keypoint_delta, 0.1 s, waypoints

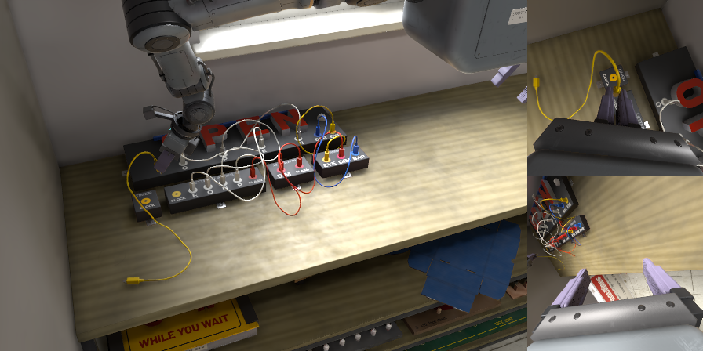R 636 658 1193, -53 85 -5, 84 53 12, 94. L -253 770 1025, -51 86 9, 17 0 98, 11. Base. Camera 897, 0 62 79, 100 0 0

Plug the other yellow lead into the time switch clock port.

R500500501 L479566500464474497468474518
